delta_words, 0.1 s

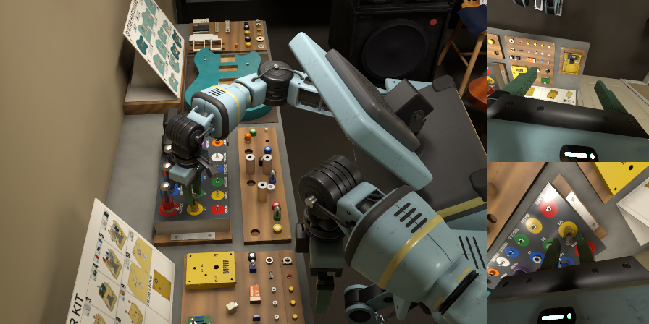R -152 971 948, 0 100 0, -47 0 -88, 30. L 112 721 511, 0 100 0, -5 0 -100, 110. Base. Camera 1081, -1 67 74, 100 2 0

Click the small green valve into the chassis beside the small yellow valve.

R right 7 up 25 cw 2 L right 0 B500500500
